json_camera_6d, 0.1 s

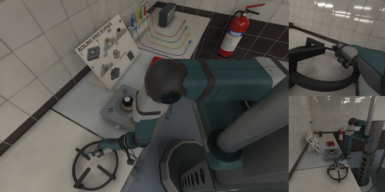R -206 285 662, -48 75 45, -87 -48 -13, 0, tips 54 100 78, 22 46 74, 5 45 64. Base. Camera 705, -3 -58 -81
{"arm": {"position": [-0.206, 0.285, 0.662], "rotation": [-0.117, 0.456, -0.882, -0.869, -0.478, -0.131], "gripper": 0.000, "thumb": [0.054, 0.100, 0.078], "index": [0.022, 0.046, 0.074], "middle": [0.005, 0.045, 0.064]}, "base": [0.000, 0.000, 0.000]}

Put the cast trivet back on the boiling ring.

{"arm": {"position": [-0.205, 0.283, 0.656], "rotation": [-0.116, 0.448, -0.886, -0.868, -0.479, -0.129], "gripper": 0.000, "thumb": [0.055, 0.100, 0.078], "index": [0.023, 0.045, 0.067], "middle": [0.006, 0.048, 0.058]}, "base": [0.000, 0.000, 0.000]}
